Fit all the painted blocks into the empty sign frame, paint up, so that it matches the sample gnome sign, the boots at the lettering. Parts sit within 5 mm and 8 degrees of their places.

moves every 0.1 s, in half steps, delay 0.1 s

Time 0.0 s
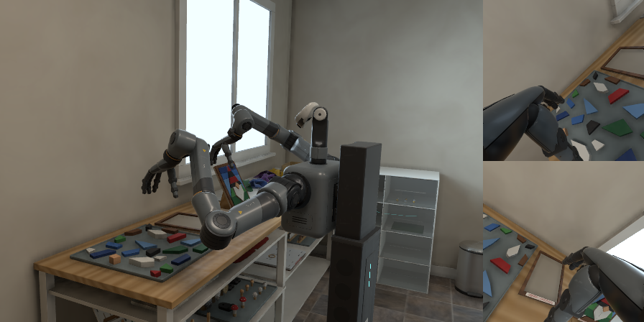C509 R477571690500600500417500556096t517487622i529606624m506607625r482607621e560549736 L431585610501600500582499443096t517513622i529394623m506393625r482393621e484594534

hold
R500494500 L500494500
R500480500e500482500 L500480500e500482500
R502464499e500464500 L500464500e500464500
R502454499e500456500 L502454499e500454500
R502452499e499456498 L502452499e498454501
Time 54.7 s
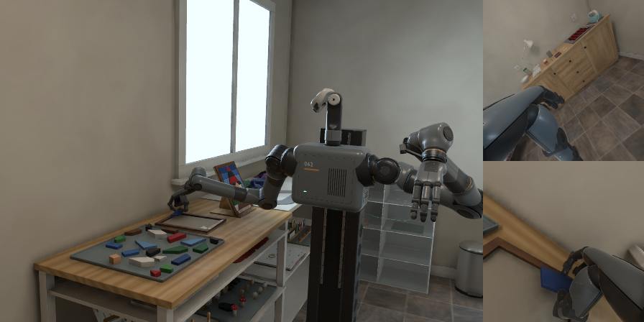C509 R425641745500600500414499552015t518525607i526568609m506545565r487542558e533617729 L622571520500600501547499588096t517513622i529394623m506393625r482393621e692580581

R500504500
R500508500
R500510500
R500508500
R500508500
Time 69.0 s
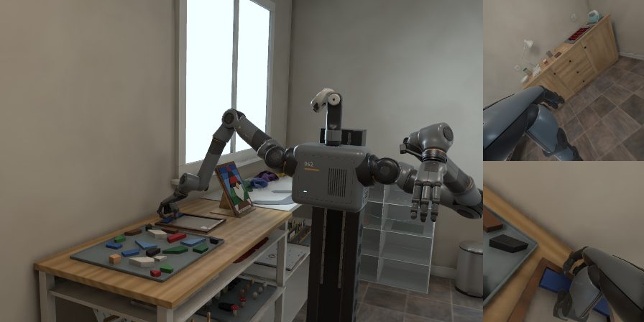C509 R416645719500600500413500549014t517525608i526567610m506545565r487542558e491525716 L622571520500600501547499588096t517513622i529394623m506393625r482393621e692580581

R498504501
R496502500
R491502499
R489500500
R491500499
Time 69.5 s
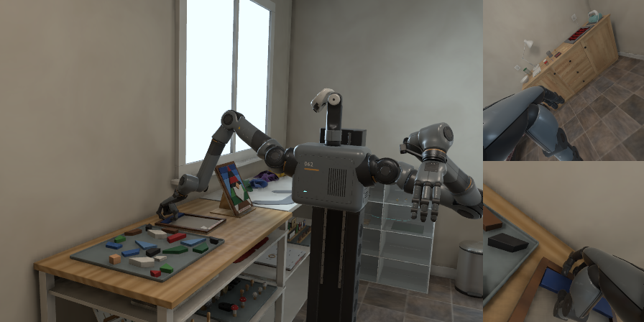C509 R414646720500600500413500549014t517525608i526567610m506545565r487542558e489526716 L622571520500600501547499588096t517513622i529394623m506393625r482393621e692580581

hold
hold
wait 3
Rt500502500i500497499
Rt500499500i500499500
Ri500501500
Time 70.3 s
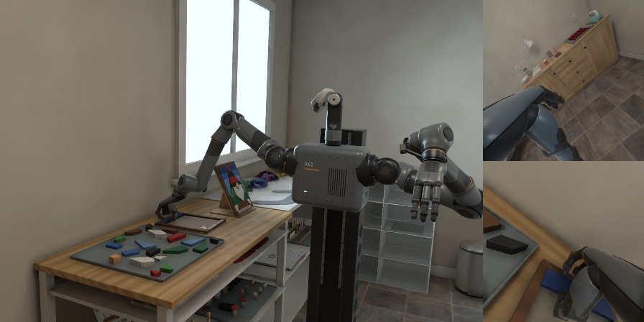C509 R414646720500600500413500549014t517525608i526567610m506545565r487542558e489526716 L622571520500600501547499588096t517513622i529394623m506393625r482393621e692580581

Rt500498500i500503500
Rt500498500
Ri500503500m500500501r500500501
Rm500499505r500499504
Rt501500500m500499507r500499505
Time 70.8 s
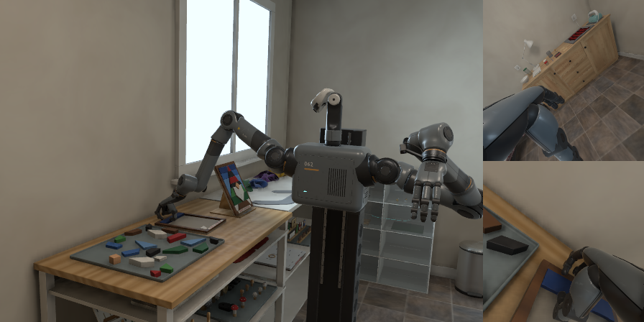C509 R413646719500600500413500549019t516522608i526570610m506545566r487542559e489526716 L622571520500600501547499588096t517513622i529394623m506393625r482393621e692580581

Ri500500499m500499507r500499505
Ri500499499r500499505
Rm500500503
hold
hold
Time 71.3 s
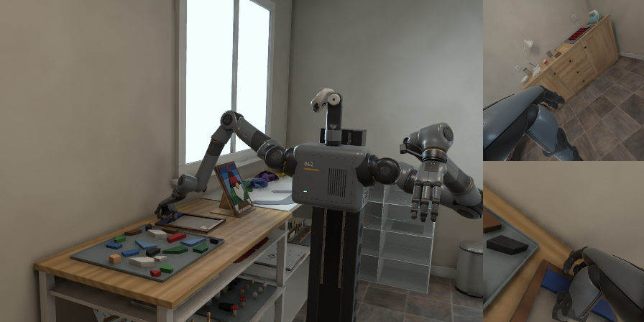C509 R414646720500600500413500549018t517522608i526570609m506543574r487540566e489526716 L622571520500600501547499588096t517513622i529394623m506393625r482393621e692580581

R500488500t500499500i500502500
R497478497498498501500
R487472484
R473472465500498500500t500499500
R454482443502494499500
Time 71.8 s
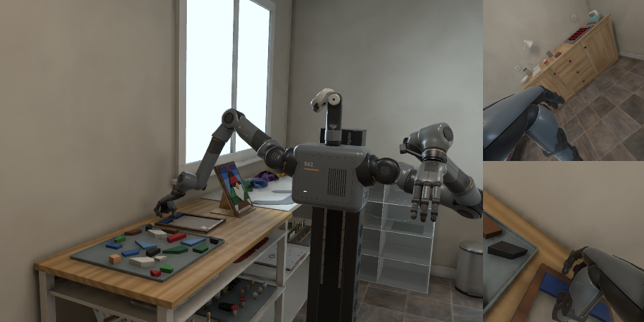C509 R411641717500600499412500548019t517522608i526572609m506543575r487540566e490523715 L622571520500600501547499588096t517513622i529394623m506393625r482393621e692580581

R436492422502488499500
R428492412500478500500
R428488410500468500500
R433482408500462500500
R440480408501460502500
